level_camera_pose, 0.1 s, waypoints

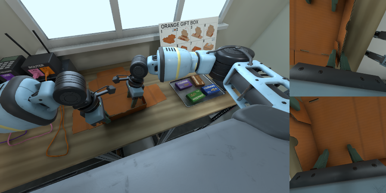R -75 431 299, -26 96 -11, -38 0 93, 60. L -166 400 179, 15 99 3, 40 -3 -92, 14. Base. Head -18 53. Camera 449, 0 80 60, 100 0 0
R481608325474596489462500593060 L458600295515599503540497408014 B500500500 E500500

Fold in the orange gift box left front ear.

R481610325474596489463501593060 L459600294515599501538495408009 E505499
